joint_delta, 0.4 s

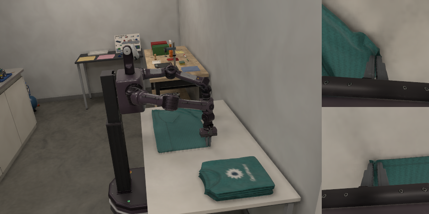R joints 99 48 -119 80 -68 9 32, 537 -340 15, 0 0 -100, -100 -1 0, 8. L joints 91 5 -125 36 -68 29 37, 650 155 15, 0 0 -100, 100 -1 0, 3. Torso joints 677. Base. Camera 131 -1911 1048, 6 91 -41, 99 -10 -7

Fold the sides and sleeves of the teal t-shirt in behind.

R495499499495505500498492 L499501501503501497501497 B500500500
